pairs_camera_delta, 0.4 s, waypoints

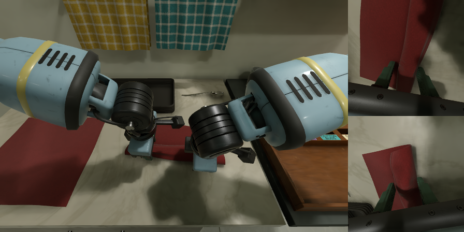R 74 108 434, 4 39 92, -10 92 -39, 48. L -72 97 454, 2 55 83, -10 83 -55, 48. Base. Head 0 45. Camera 1209, 0 -71 -71

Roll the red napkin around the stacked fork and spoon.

R: position x=-1 y=+0 z=+3 grip=-6 | L: position x=-1 y=-2 z=+4 grip=-6 | base forward=+0 left=+0 turn_left=+0.0
